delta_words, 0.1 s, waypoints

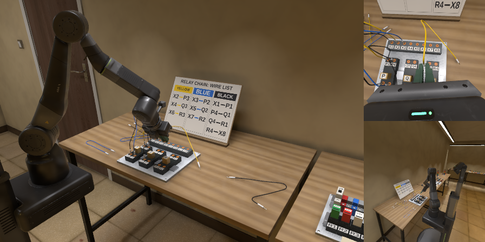R -101 548 1087, 26 82 51, 89 0 -45, 5. Base. Camera 677, -2 39 92, 100 5 0

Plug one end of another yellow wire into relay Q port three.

R left 41 down 30 away 51 tipnear 1 close 4 B500500500
